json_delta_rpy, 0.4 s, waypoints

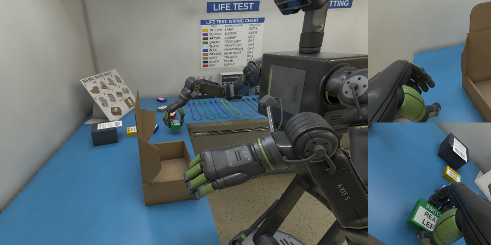R 392 -401 948, 0 0 -100, 100 -6 0, 45, tips 16 16 124, 21 76 126, 4 76 125, -13 75 122, -27 75 109. L 472 229 1077, 22 -50 -84, -97 1 -26, 30, tips 15 -24 124, 21 -70 126, 4 -69 125, -13 -69 121, -27 -72 109. Base. Camera 604 586 1365, -24 -90 -38, -96 27 -4

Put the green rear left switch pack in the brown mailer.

{"right": {"position": {"x": 19.5, "y": 77.4, "z": 60.6}, "rotation": {"roll": -0.6, "pitch": -7.3, "yaw": -1.0}, "grip": 0.32, "thumb": {"thumb_x": -0.4, "thumb_y": 11.1, "thumb_z": -2.1}, "index": {"index_x": 0.0, "index_y": -5.0, "index_z": -1.1}, "middle": {"middle_x": 0.0, "middle_y": -1.3, "middle_z": 0.1}, "ring": {"ring_x": 0.3, "ring_y": -1.9, "ring_z": -0.8}, "little": {"little_x": -1.0, "little_y": 0.0, "little_z": 0.0}}, "left": {"position": {"x": -0.1, "y": 0.0, "z": 0.1}, "grip": 0.32, "thumb": {"thumb_x": 0.1, "thumb_y": 0.1, "thumb_z": 0.0}, "index": {"index_x": 0.0, "index_y": 0.6, "index_z": 0.3}, "middle": {"middle_x": 0.0, "middle_y": 0.5, "middle_z": 0.2}, "ring": {"ring_x": 0.0, "ring_y": 0.2, "ring_z": 0.0}, "little": {"little_x": 0.0, "little_y": 0.2, "little_z": 0.0}}}
